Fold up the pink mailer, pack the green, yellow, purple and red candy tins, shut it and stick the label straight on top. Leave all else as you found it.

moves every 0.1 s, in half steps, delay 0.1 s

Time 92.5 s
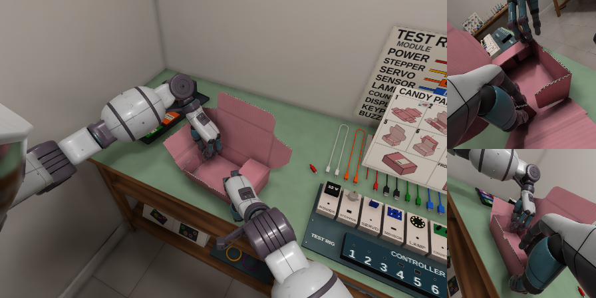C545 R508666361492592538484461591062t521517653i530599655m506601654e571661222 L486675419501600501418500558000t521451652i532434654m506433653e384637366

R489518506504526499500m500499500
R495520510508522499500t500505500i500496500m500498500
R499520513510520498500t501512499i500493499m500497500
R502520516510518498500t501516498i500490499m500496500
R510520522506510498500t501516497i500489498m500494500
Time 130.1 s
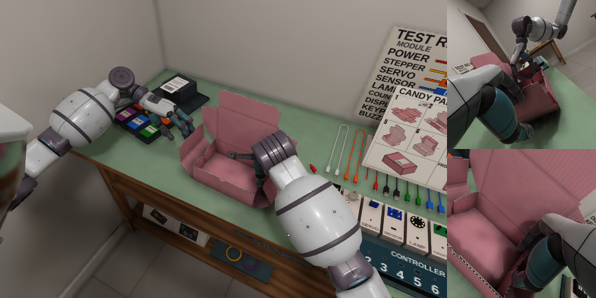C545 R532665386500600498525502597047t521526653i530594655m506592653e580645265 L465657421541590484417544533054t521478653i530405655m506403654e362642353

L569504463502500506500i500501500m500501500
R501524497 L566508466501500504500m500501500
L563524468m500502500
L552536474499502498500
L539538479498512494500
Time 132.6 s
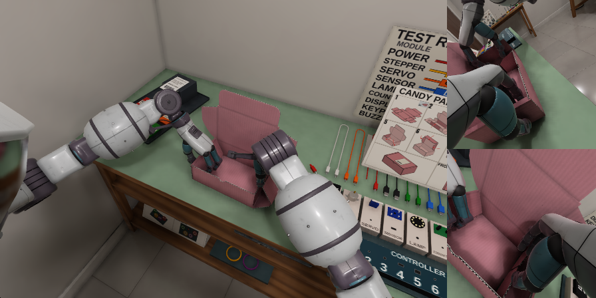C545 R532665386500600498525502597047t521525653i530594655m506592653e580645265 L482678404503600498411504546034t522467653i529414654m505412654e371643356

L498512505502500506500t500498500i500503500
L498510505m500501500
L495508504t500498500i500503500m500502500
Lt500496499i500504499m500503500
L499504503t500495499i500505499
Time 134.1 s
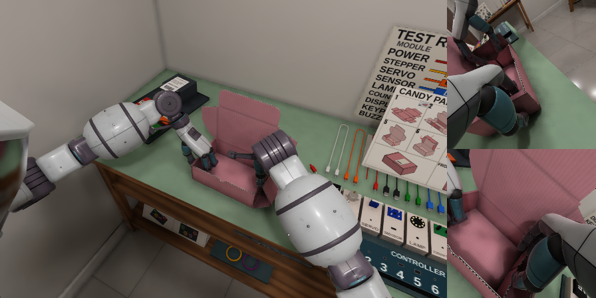C545 R532665386499600498525502597047t521525653i530594655m506592653e580645265 L479680406500600500411500546007t523453650i529427653m506424653e370643356

L501502502t501491497i500507498m500503499
Lt501489497i500509498m501504499
Lt501488496i500510497
Lt501488496i500511497m500504499
Lt501486495i500512496m500505498
Lt501485495
R498506501500498500500 L501504502t501484494i499513495m500506498
R494482502503496501500t501500501i500496500m500499501 L501506502
R486468508508488503500t501504500i500494500m500497501 L501508502t501488496i500510497m500504499
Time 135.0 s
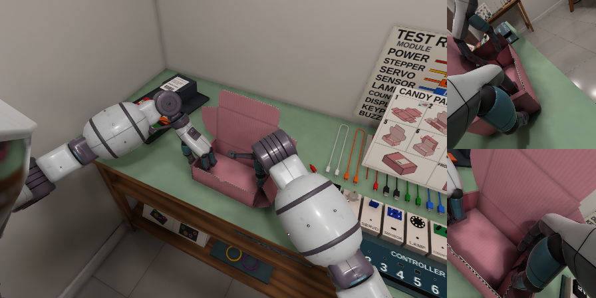C545 R532664386499600499524501597050t521523653i530593655m506593654e580645266 L479680406500600500411500546004t522452651i529428653m506427653e370643356

R478468515515478505500t501509499i500492499m500495500 L500510500t501491498i500508498m500503500
R474480516518472508500t500509498i500493499m500496499 L500514500t500493498i500507498m500502499
R475490518518470508500t499500500i500499500m500499500 L500516500t500494498i500506498m500502499
R477494519518470508500t499500501i500498501m500496501 L500518500t500495498i500505498
R477494519521470509500t500500501i500498501m500496501 Lt500496499i500504499m500501500
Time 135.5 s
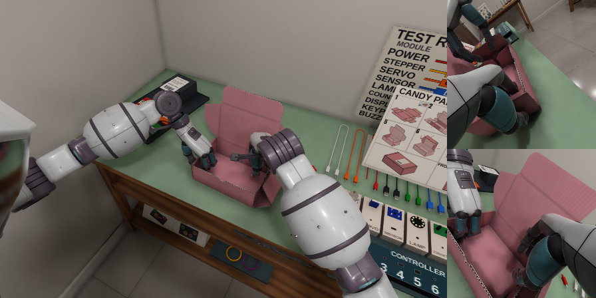C545 R525658391493599513499487599037t521530653i530586654m506588654e583644263 L480680406500600500411500546005t522453651i530429653m506427653e370643356

R475492520521470509500t500503500i500496500m500495500 Li500503499
R475492518518470508500t500504500i500494500m500494500
R475494520518470508500t500504500i500494500m500494500
R474496523518470508500i500495500m500495500e514488497
R472498523519470510500t500504500i500494500m500494500
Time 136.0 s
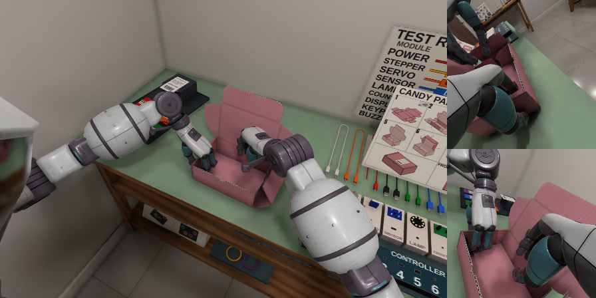C545 R517655396481595526473470591024t522534653i530578655m506579655e585643260 L480681406500600500411500546006t522453652i530428653m505426653e370643356

R471500526519470510500t500504500i500494500m500494500
R468506529519470510500t500504500i500494500m500494500
R464510535520470507500t500504500i500495500m500494500
R460516541520470507500t500504500
R455520545518470508500t500504500
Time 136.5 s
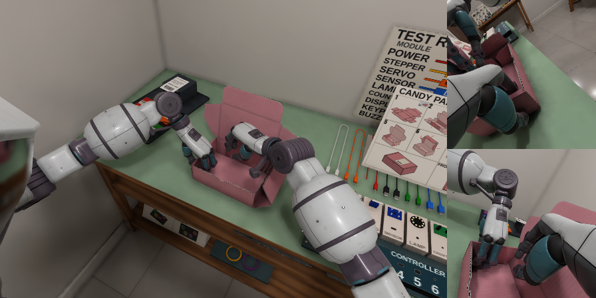C545 R507657405466587535452452573010t522540653i530570655m506570655e584641266 L480681406500600500411500546006t522453652i530428653m505426653e370643356

R454524547518470508500t499504500
R453524546518470508500t499504500
R453524546518470508500t500501499i500499499m500499499
R455524545518472508500t500501500i500501500m500501500
R467518532512480504500t500502500i500501500m500501500
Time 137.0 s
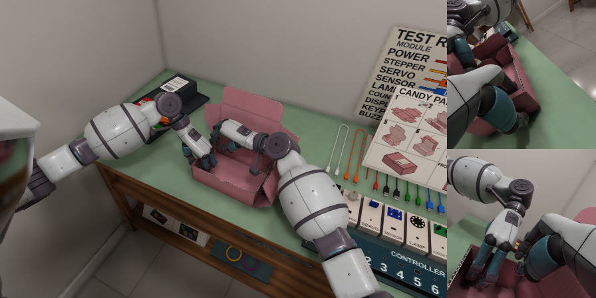C545 R493662417449578537438438548005t521544653i530569654m506569654e569647280 L480681406500600500411500546006t522453652i530428653m505426653e370643356

R486508514i500501500m500501500
hold
R501500497500500500500
R500500500
hold
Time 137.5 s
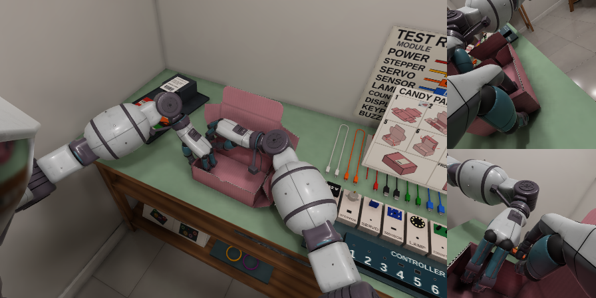C545 R492663419448577536437436544003t521546653i530570654m506570654e566647283 L480681406500600500411500546006t522453652i530428654m505426653e370643356

R503508503501500502500
R506516504
R503526503 Lt502496499
R501528502
R500532500
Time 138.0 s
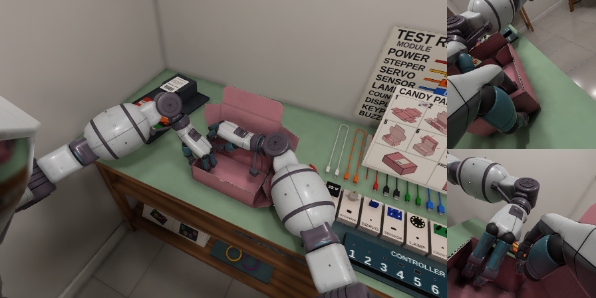C545 R492666420447576537437435544005t521546653i530571654m506572655e564649282 L480681406500600500411500546006t522453652i530428654m505426653e370643356

R500540500i500499500m500497499
R500546500
R498550501i499495499m501493499
R499550503i499493499
R501550502i499491498m501490498
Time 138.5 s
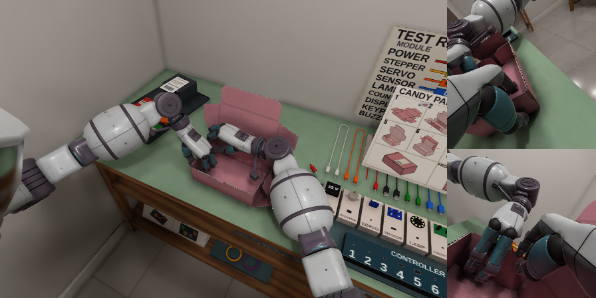C545 R493667419446574539439433542010t521546653i530576656m506577656e562651281 L479681406500600500411500546006t522454652i530428653m505427653e371643356

R501552502i500489498m500489498
R501552502i500487497m500487497
R501552502i500486496m500485496
R501552502i499485495m501484495
R501552502i499484495m501482494
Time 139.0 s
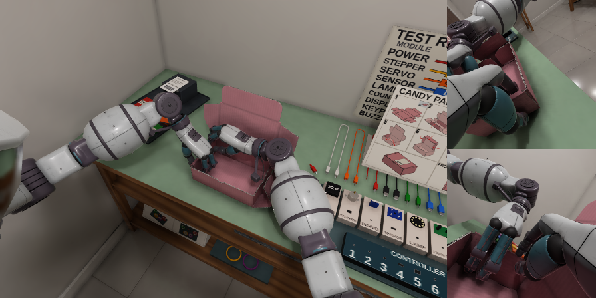C545 R493667419445574540439432541011t521546653i530576657m505578657e562652280 L479682405500600500411500546006t522454652i530428653m505426654e371643356

Ri499483494m501481494
Ri500482494m501480493
Ri500481493m502478492
Ri500481494m502477492 L500506504t503494498m501502499
R503534501i499480493m502477491 Lt504487496i500508498m501504498
